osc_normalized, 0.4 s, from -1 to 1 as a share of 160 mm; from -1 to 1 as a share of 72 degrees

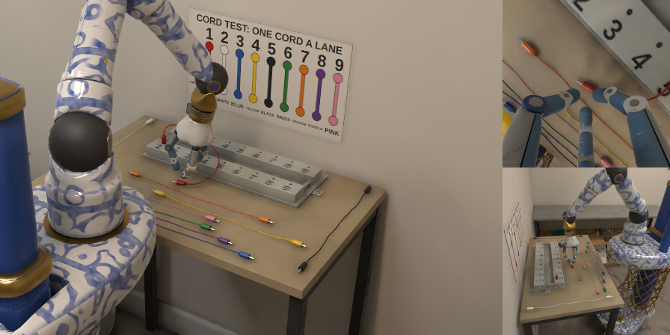R 460 33 50, -4 25 -97, 18 -95 -26, 20, tips 0 -18 147, 16 9 147, -16 9 146. Base. Camera -867 -802 940, 78 39 -49, 47 -88 5

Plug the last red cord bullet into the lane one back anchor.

[0.023, 0.004, -0.170, -0.003, 0.006, 0.078, 0.72, 0.000, 0.000, 0.000, 0.000, 0.000, 0.000, 0.000, 0.000, 0.000, 0.000, 0.000, 0.000]
